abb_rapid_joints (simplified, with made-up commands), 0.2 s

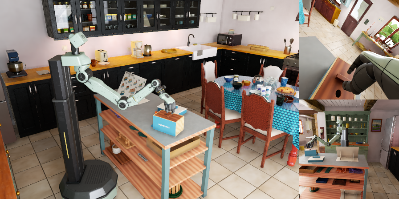R joints 8 48 83 -21 -96 25, 797 -153 177, 3 -2 -100, 75 -66 4, 15, tips 20 32 149, 20 80 150, 8 52 89, -13 48 80. Torso joints 598. Base. Camera 618 -1878 1007, 1 92 -39, 100 -1 -1
MoveAbsJ [7.6,47.9,82.8,-20.5,-96.2,25.2], v10, fine, tool0;
g_MoveTo 14.5;
Set_thumb [19.5,32.4,148.9];
Set_index [20.4,80.1,150.2];
Set_middle [8.3,52.1,89.3];
Set_ring [-13.3,48.3,79.8];
Set_torso [597.9];
Set_base [0.0,0.0,0.0];

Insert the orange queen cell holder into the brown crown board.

MoveAbsJ [7.0,47.3,86.1,-20.7,-96.9,22.5], v80, fine, tool0;
g_MoveTo 22.0;
Set_thumb [19.5,26.5,148.9];
Set_index [19.4,86.1,150.2];
Set_middle [7.4,52.4,89.0];
Set_ring [-13.3,48.8,79.7];
